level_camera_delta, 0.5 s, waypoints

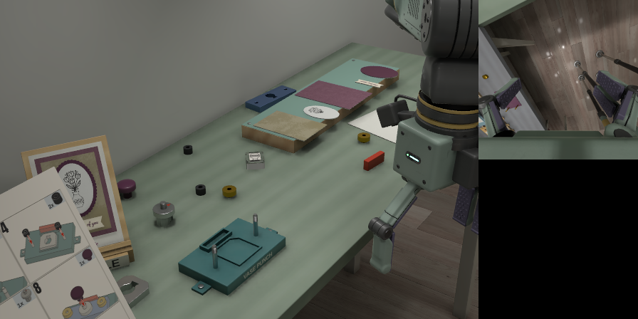R 179 429 571, -4 100 1, 85 3 53, 120. Base. Camera 660, -2 48 88, 100 4 0

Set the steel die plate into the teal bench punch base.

R498502502 B583484528
